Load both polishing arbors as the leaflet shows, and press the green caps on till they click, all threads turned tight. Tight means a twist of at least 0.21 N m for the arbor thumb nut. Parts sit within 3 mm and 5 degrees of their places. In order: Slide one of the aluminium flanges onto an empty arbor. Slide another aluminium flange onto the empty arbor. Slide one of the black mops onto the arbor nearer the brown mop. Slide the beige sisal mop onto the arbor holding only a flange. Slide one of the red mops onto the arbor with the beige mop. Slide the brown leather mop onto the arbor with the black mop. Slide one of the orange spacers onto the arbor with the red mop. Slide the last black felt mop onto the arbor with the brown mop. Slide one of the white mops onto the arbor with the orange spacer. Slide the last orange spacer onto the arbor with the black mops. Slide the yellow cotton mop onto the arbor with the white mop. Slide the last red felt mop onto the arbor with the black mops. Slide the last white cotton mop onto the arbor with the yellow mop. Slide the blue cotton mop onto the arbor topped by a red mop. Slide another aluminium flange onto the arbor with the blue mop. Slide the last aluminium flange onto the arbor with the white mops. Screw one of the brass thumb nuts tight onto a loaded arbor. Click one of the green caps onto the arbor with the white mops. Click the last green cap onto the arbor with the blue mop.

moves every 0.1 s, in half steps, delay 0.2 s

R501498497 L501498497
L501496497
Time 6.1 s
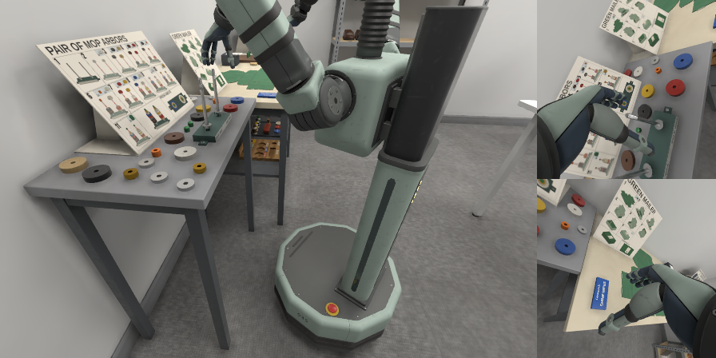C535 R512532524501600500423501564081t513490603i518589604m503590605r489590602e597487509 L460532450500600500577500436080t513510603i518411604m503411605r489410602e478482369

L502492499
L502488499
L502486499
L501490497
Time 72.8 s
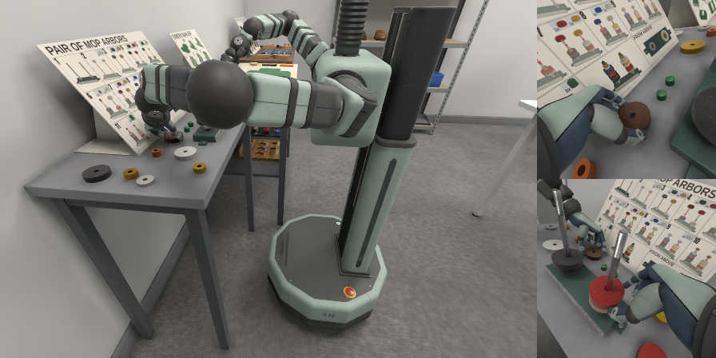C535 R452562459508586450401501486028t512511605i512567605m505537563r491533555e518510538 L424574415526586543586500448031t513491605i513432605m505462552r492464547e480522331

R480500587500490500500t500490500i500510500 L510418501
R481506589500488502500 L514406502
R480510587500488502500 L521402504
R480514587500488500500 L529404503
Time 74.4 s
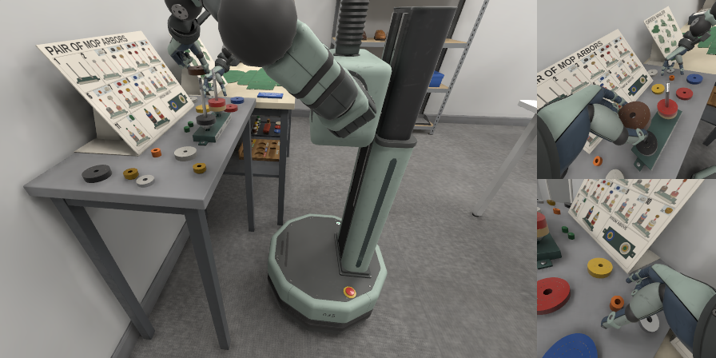C535 R441572505516586452405500469050t512497605i512581605m505537563r491533555e525522546 L450530420526587542585500448031t514491604i513431605m505462552r492463547e493501329

L502500498
hold
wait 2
L504506498
L504514498
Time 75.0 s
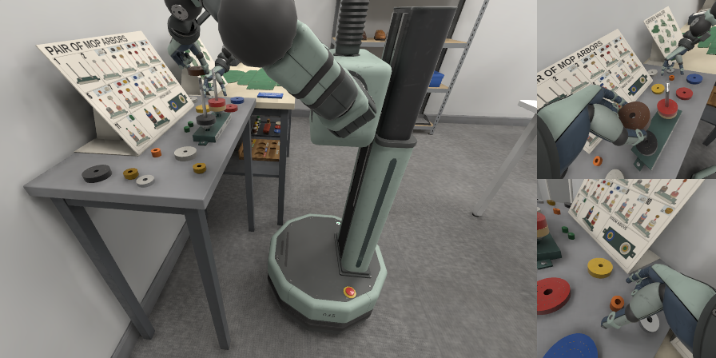C535 R441572505516586452405500469050t512497605i512581605m505537563r491533555e525522546 L450530420526587542585500448031t513491604i513431605m505462552r492463547e493501329

L502518498
L502516498
L504510498
hold
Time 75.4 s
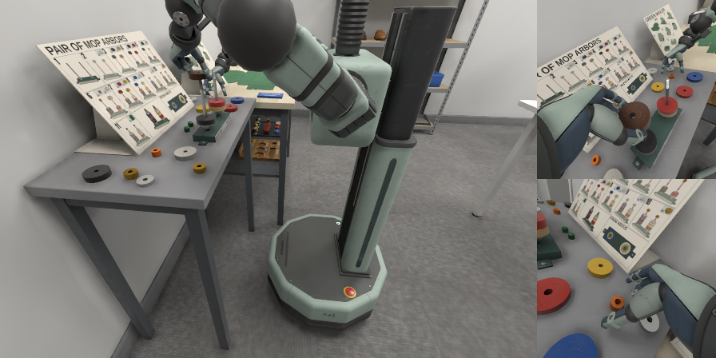C535 R441572504516586452405500469050t512497605i512581605m505537563r491533555e525522546 L450533420526587542585500448031t513491604i513431605m505462552r492463547e493503328

hold
L502498500
hold
hold
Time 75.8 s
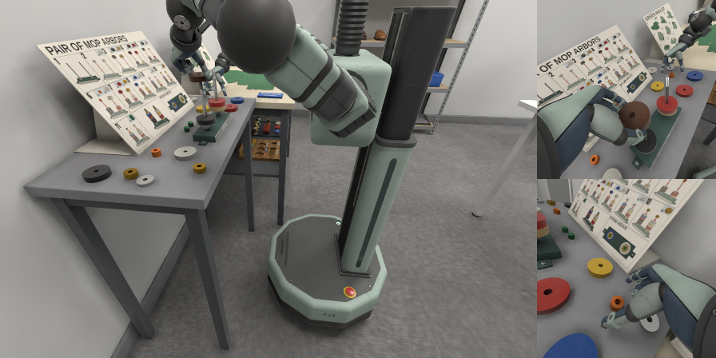C535 R441572505516586452405500469050t512497605i512581605m505537563r491533555e525522546 L450534420526587542585500448031t513490604i513431605m505462552r492463547e493503328

hold
Rt500501500i500497500 L502514498
R500500500t500505500i500494500 L502532498
R500502500t500508500i500491500 L502550500
R502502500t500509500i500490500 L500562500
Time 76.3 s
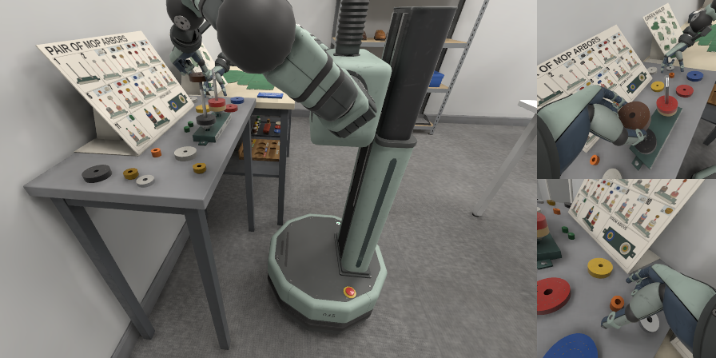C535 R441572505516586452405500469049t512497605i512581606m505537563r491533555e525522546 L450535420526587542585500448031t513490604i513431605m505462552r492463547e493504328

R502502500t500508499i500489500 L502570498e485536490
R502504500t500508500i500489500 L502568498
R502512498t500508500i500489500 L502564500
R502518498t500509500i500489500 L502554500
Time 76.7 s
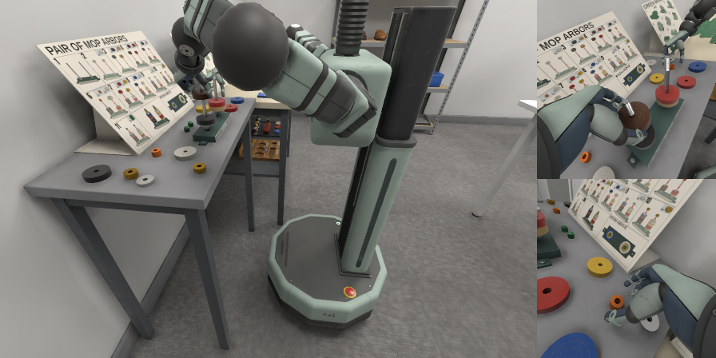C535 R441573505516586452405500469034t512506605i512569606m505537563r491533555e525522546 L450548420527587542585499448031t513491604i513431605m505462552r492463547e491509326

R502518500t500508500i500491500 L502538500
R502514500t500509500i500493500 L502520500
R502510500t500510500i500495500 L502508498
Rt501503499i501495499
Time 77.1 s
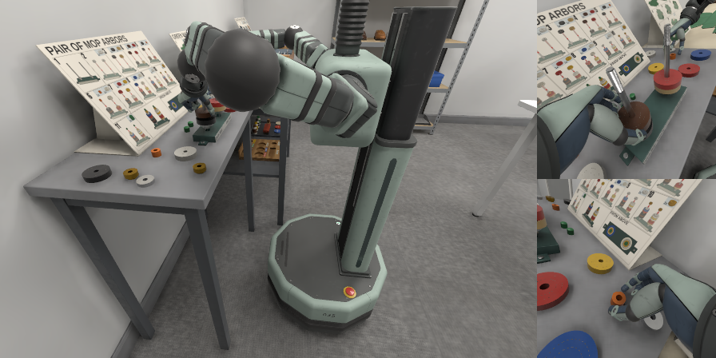C535 R441576505516586452405500469018t512516605i512557606m505537563r491533555e525524546 L450559421527587542585500448031t513491604i513431605m505462552r492463547e489514325

Rt501506498i502490497m500500498r500501499
R502498498t501508497i502487496m500500497r500500497
hold
Rt500511498m500500497r500500498
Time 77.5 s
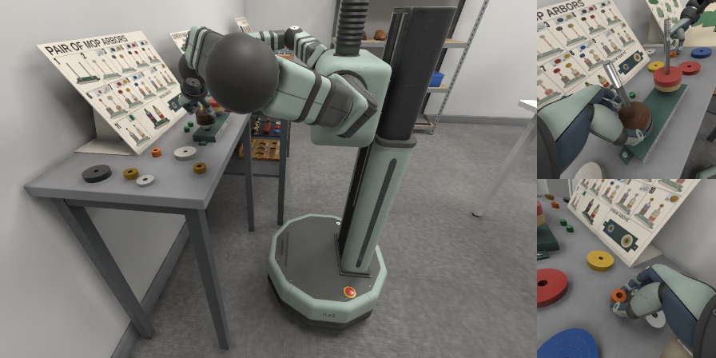C535 R441578505516586452405500469012t513520605i513552606m505537562r491533555e525524546 L450560420526587542585500448031t513491604i513431605m505462552r492463547e489515325

Rt501511498m500500497r500500498
Rr500500498
Rm500500497r500500498 Lt501492500
hold
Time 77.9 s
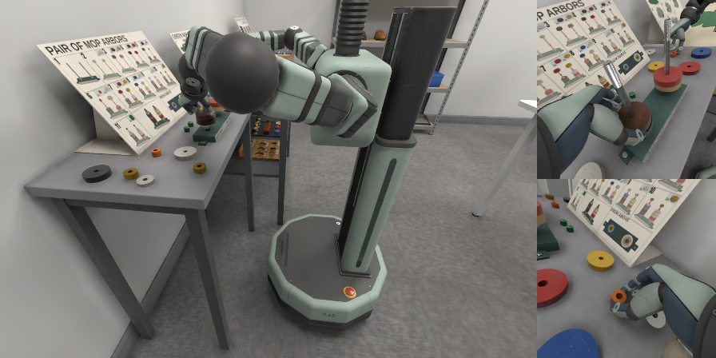C535 R441578505516586452405500469011t512520604i513551605m505537558r491534552e525524546 L450560420526587542585500448031t513491604i513431605m505462552r492463547e489515325

R502496500m500500497r500501498 Lt501494500i500507500
R504486498 L502500500t500498500i500502500
R503474494 Lt499500500i500499500
R506458483m500501498r500501498 L502500498
R509442471 L502498496t500501500i500499500
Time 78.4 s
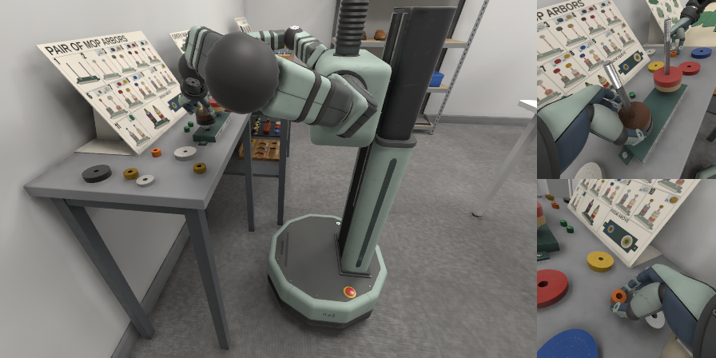C535 R441577505516586452405500469011t512520604i513551605m505537555r491534549e525524546 L450560421526587542585500448032t513491604i513431605m505462552r492463547e488514325

R511426454 L499496492i500499500
R513418444 L494492487t500503500i500497500
R514416434 L483486474t500506500i500494500m500501503r500501502
R516420430 L471482459500498500500t500509500i500491500m500500505r500502505
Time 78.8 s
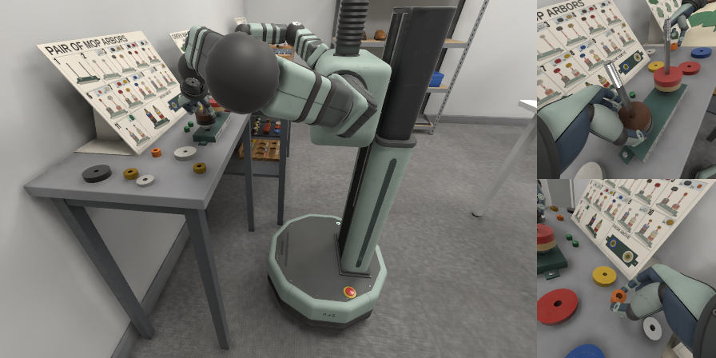C535 R442565499516586452405500469011t512520604i513551605m505538553r491535547e526519545 L449560420527587542585500448035t513493604i513429605m505462552r492463547e489515324

R517424427 L457482443500496500500t500510500i500490500m500500506r500502505
R517428425 L443486432500494500500t500510499i500490499m500500505r500502506
R518434419 L435492427500494500500m500500505
R520438415 L433498428500494502500i500497500m500501504r500500503
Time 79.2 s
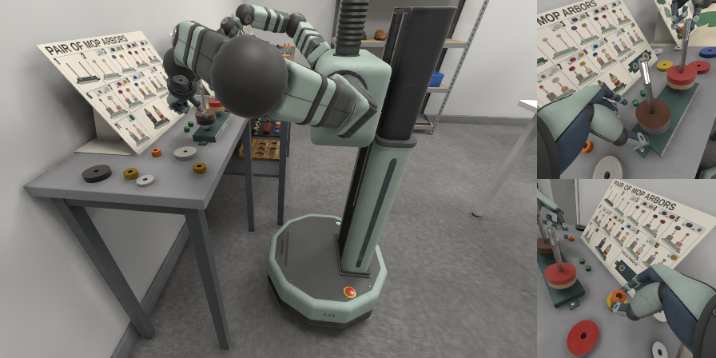C535 R445548485516586452405500469011t512520604i513551605m505538553r491535547e525511542 L443557412526587543586500449047t513501605i513420605m505463557r492465551e491515322

R520444413e478466470 L431504428500492500500r500500502
R522452413e476468467 L429506428500490500500m500500501e487512506
R520468419e478472468 L427510430500492500500
R516482432e481480472 L427514432500492500500
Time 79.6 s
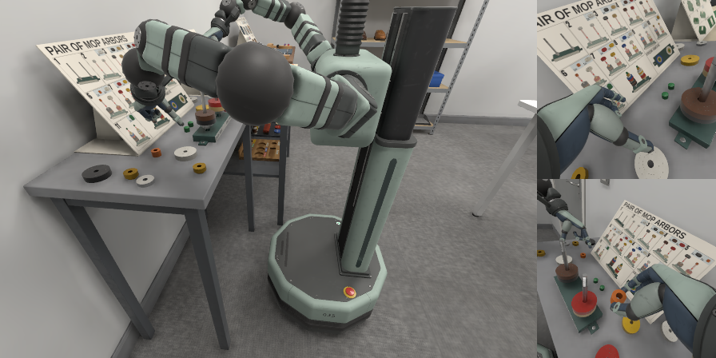C535 R448535467516587453405500469011t512520604i513551605m505538553r491535547e522503536 L428556397524586545588500453056t513508604i512413605m505464562r492466555e492516320

R513496456 L428516434498492502500
R508504479 L430520438498492502500
L430524440500492500500
R504500500 L433530442500494500500
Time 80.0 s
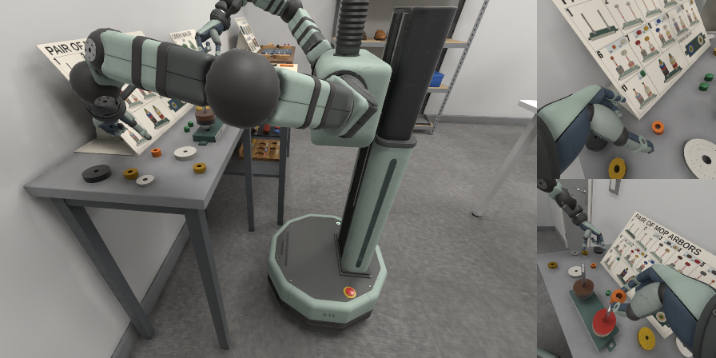C535 R451531452516587453405500469011t512520604i513551605m505538553r491535547e519498530 L412559382521586546591500458056t513508604i512414605m505463562r492466556e488518323

L443534448498496502500
L457534461
L477528477500498500500
L491518491500498500500
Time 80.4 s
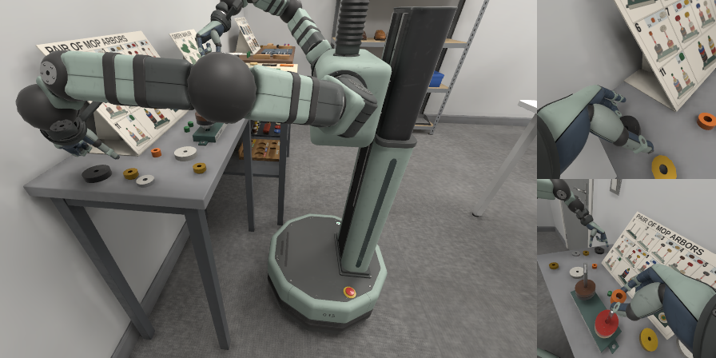C535 R452531451516586452405500469011t512520604i513551605m505538553r491535547e519498530 L397565370519586547592500462056t513508604i513414605m505463562r492466556e480521331

hold
hold
hold
L502500502
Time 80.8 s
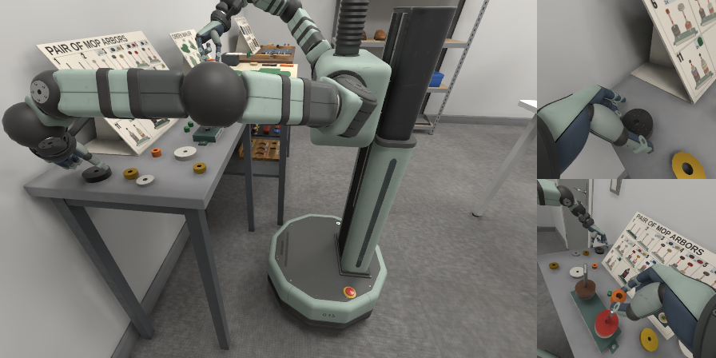C535 R452531451516586452405500469011t512520604i513551605m505538553r491535547e519498530 L394570366519586547593500463056t513508604i513414605m505463562r492466556e477523334

hold
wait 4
L504496502
hold
hold
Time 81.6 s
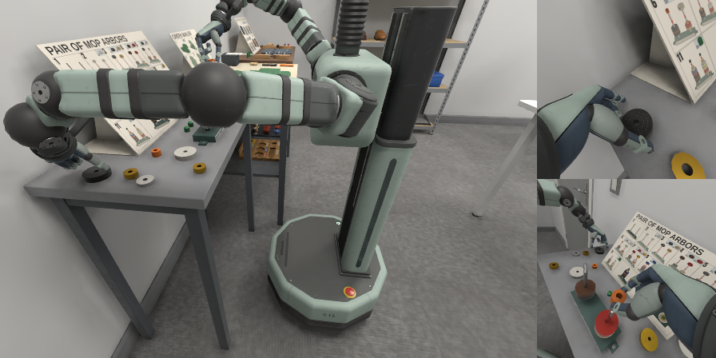C535 R452531451516586452405500469011t512520604i513551605m505538553r491535547e519498530 L394570366519586547593500463056t513508604i513414605m505463562r492466556e478524334

Rt503511497r500501500
hold
R502500502
R502506502t501510498
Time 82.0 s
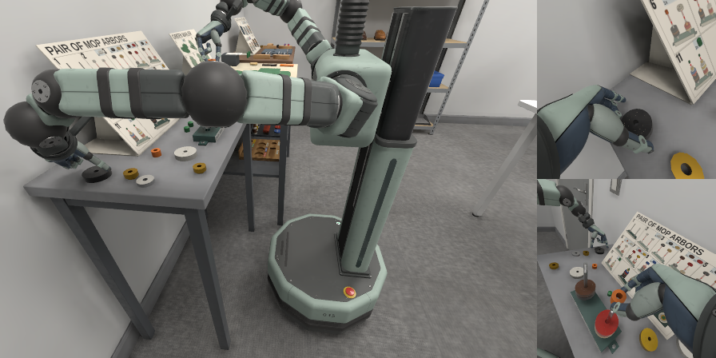C535 R452531451516586452405500469011t513520604i513551605m505538553r491536547e519498530 L394570367519586547593500463056t513508604i513414605m505463562r492466556e478523334

R502514502
R502518502
R502516502
R502508502
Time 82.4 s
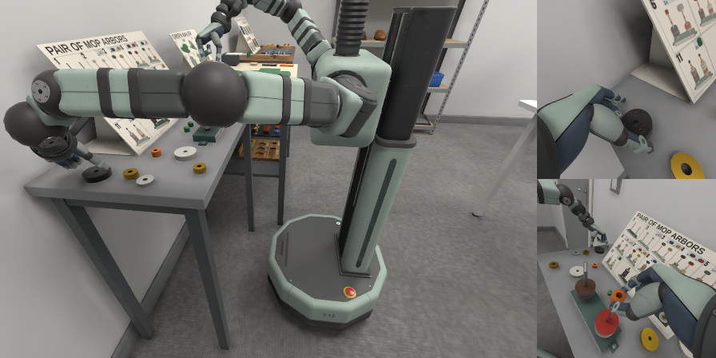C535 R452533452516586452405500469011t514521604i513551605m505538553r491536547e519499531 L394570366519586547593500463056t513508604i513414605m505463562r492466556e478523334

R502502502
hold
hold
hold
hold
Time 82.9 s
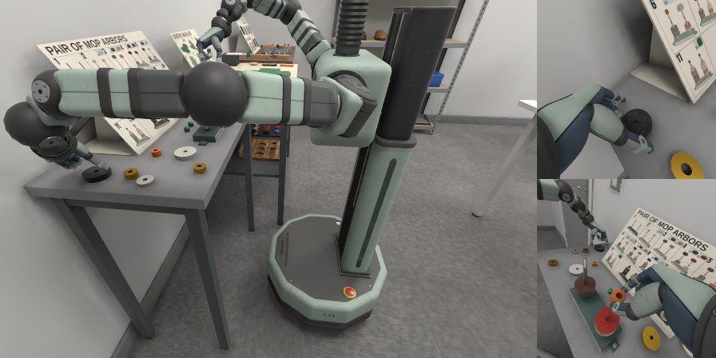C535 R452535452516586452405500469011t514521604i513551605m505538553r491536547e518500531 L394570367519586547593500463056t513508604i513414605m505463562r492466556e478523334

hold
R502514500 L502514502t500493501i500505501
R502530500 L502528500t500490501i500508501
R502544502 L502528500t500487500i500511500
R502552502t500510498 L502518500t500488500i500510500
R502556502 L502508502t500489500i500509500
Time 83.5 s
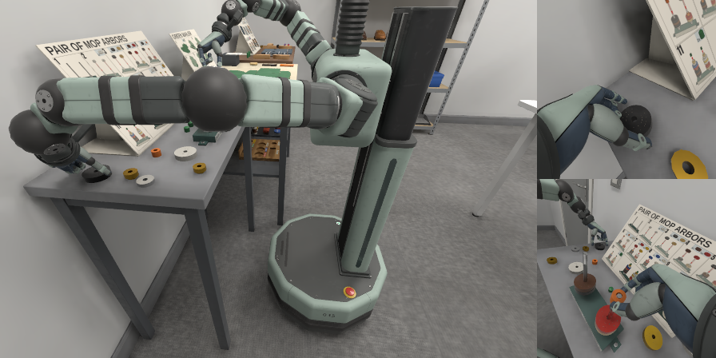C535 R452539452516586452405500469011t514520604i513551605m505538553r491536547e518501532 L394574366519586547593500463046t513501605i513420606m505463562r492466556e477525333

R502554500 Lt500494500i500510500
R502554502 Lt500497500i500501500
R502552502 Lt500493500i500505500m500500499r500500499
R502538500 Lt501488499i501508499m500500497r500500497
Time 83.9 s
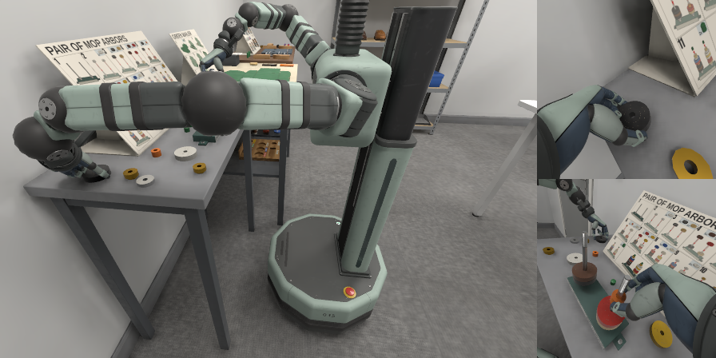C535 R452551452516586452405500469011t513520604i513551605m505538553r491536547e516506534 L393575367519586547593500463034t513493604i512428606m505463562r492466556e477526333

R502520500 Li501509500
R502508500 Lt501489499i501510499m500500497
Li501511499m500500497r500500498
R502498502 Lr500500498
